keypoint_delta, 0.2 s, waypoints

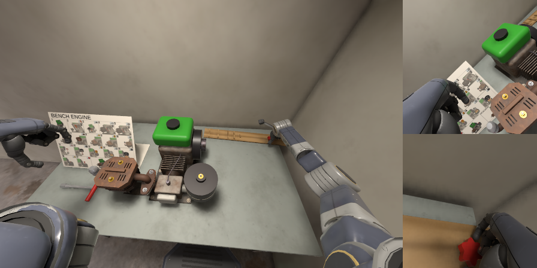R 443 654 556, 0 100 0, 61 0 79, 29, tips 16 17 107, 16 77 108, 6 43 74, -10 41 66, -22 39 59. L -410 308 219, 1 100 -1, -26 0 -97, 44, tips 15 -6 120, 15 -88 122, 7 -44 74, -10 -40 66, -21 -39 59. Base. Head 5 47. Camera 671, 0 73 68, 100 0 0

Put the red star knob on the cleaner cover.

R500500500505499506495499493t501509499i500492500m500500500r500500500l500500500 L500500500499500496501500504t500500500i500501499m500500500r500500500l500500500 B500500500
